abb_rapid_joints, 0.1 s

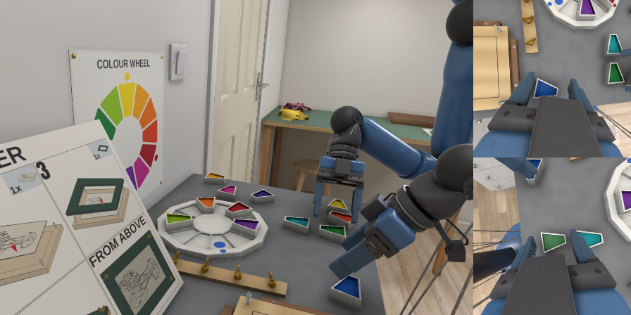R joints -10 -10 128 32 -101 -55, 377 -44 858, 14 56 -82, 97 -24 0, 70. L joints -5 -19 137 13 -85 -20, 407 134 868, 51 -27 -82, -48 -88 0, 70. Torso joints 624. Base. Camera 606 625 1182, -1 -95 -30, -100 -2 7
T_ROB_R: MoveAbsJ [-10.1,-10.0,128.1,32.2,-100.6,-54.9], vmax, fine, tool0;
T_ROB_R: g_MoveTo 70.2;
T_ROB_L: MoveAbsJ [-5.5,-18.8,137.2,13.0,-85.5,-20.3], vmax, fine, tool0;
T_ROB_L: g_MoveTo 70.1;
Set_torso [623.6];
Set_base [0.0,0.0,0.0];

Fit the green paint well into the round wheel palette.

T_ROB_R: MoveAbsJ [-10.0,-9.9,128.1,32.2,-100.6,-54.9], vmax, fine, tool0;
T_ROB_L: MoveAbsJ [-1.6,-21.0,137.2,16.2,-84.6,-25.9], vmax, fine, tool0;
Set_base [0.1,0.1,0.0];
